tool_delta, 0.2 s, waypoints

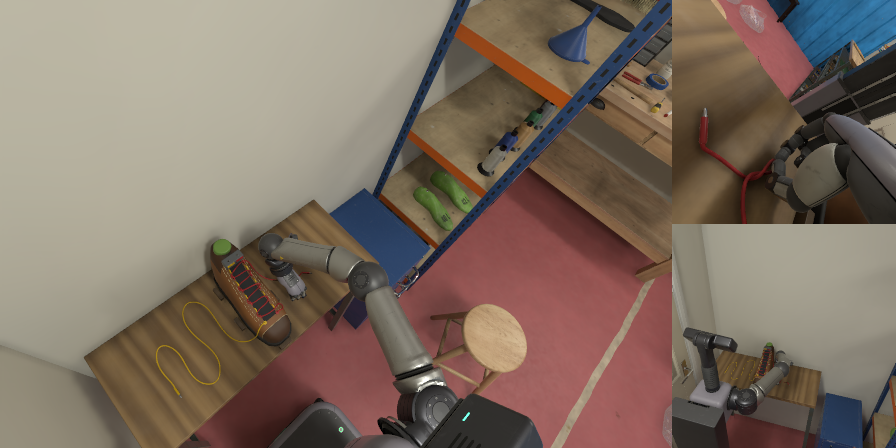R 49 1034 380, 0 100 0, 71 0 -70, 0, tips 15 33 91, 16 43 92, 6 37 57, -8 34 51. Base. Camera 1043, 14 84 52, 99 -17 0

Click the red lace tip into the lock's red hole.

R487500506500500500500t501505497i501496498m500500500r500500500 B500500500
